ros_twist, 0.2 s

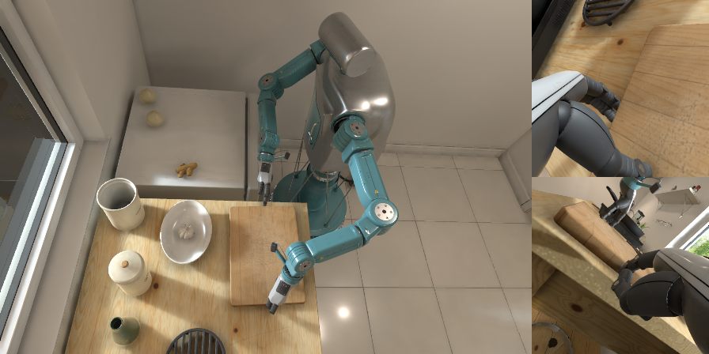R 355 317 863, 8 46 -88, 15 87 47, 0, tips 32 78 95, 28 108 121, 5 40 64. L 318 711 908, -11 -16 -98, -46 -87 20, 68, tips 15 -4 124, 21 -91 125, 5 -83 125. Camera 492 1008 2086, -11 -54 -84, -99 3 11

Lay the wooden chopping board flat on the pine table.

right_twist: {linear: {x: -0.007, y: 0.003, z: 0.005}, angular: {x: 0.00, y: 0.00, z: 0.00}}
right_gripper: {position: 0.000}
right_thumb: {thumb_x: 0.000, thumb_y: 0.000, thumb_z: 0.000}
right_index: {index_x: 0.000, index_y: 0.000, index_z: 0.000}
right_middle: {middle_x: 0.000, middle_y: 0.000, middle_z: 0.000}
left_twist: {linear: {x: 0.015, y: -0.004, z: -0.009}, angular: {x: 0.00, y: 0.00, z: 0.00}}
left_gripper: {position: 0.053}
left_thumb: {thumb_x: 0.000, thumb_y: 0.000, thumb_z: 0.000}
left_index: {index_x: 0.000, index_y: 0.000, index_z: 0.000}
left_middle: {middle_x: -0.002, middle_y: -0.016, middle_z: 0.002}
